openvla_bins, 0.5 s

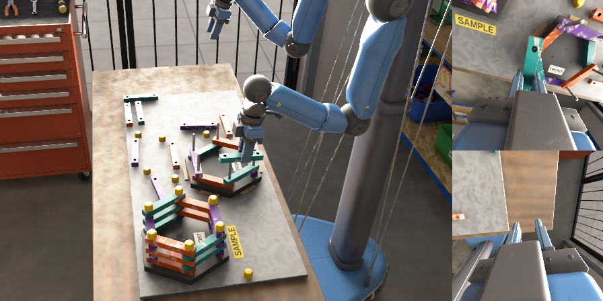R -51 -441 2016, -30 67 68, -33 -74 59, 32. L 53 14 1554, -13 79 60, -28 -61 74, 21. Base. Camera 2020, 4 -78 -62

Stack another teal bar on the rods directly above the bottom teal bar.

128 128 128 128 128 128 87 85 66 173 141 86 109 0 128 128 128
